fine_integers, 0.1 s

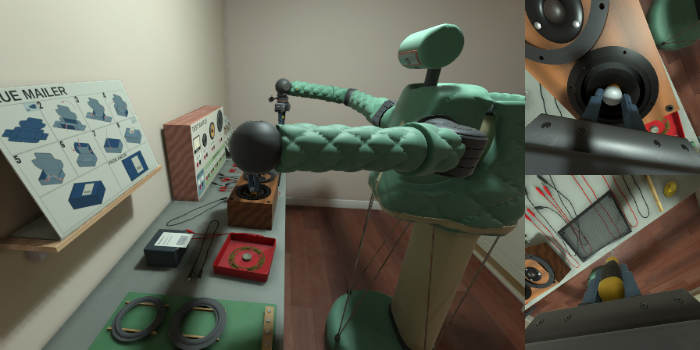R 590 -533 1138, 0 1 -100, -33 -94 -1, 29. L 672 -31 951, 0 0 -100, -71 71 0, 34. Base. Camera 495 952 1443, 13 -91 -40, -99 -14 1
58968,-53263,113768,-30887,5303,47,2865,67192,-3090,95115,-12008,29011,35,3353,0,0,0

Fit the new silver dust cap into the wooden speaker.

58973,-53242,113799,-30891,5303,43,1898,67154,-3026,94573,-12008,29012,45,3233,3,2,3
